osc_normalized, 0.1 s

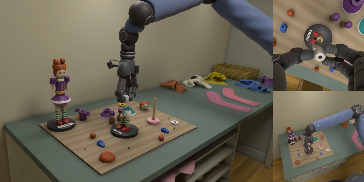R 745 54 150, 0 1 -100, 11 -99 -1, 14, tips 0 -19 158, 15 18 160, -15 17 160. Camera 290 885 488, 42 -86 -30, -89 -46 6

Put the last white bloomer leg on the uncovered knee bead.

[0.023, 0.002, -0.025, -0.041, -0.002, 0.001, 0.99, 0.000, 0.000, 0.000, 0.000, 0.000, 0.000, 0.000, 0.000, 0.000]
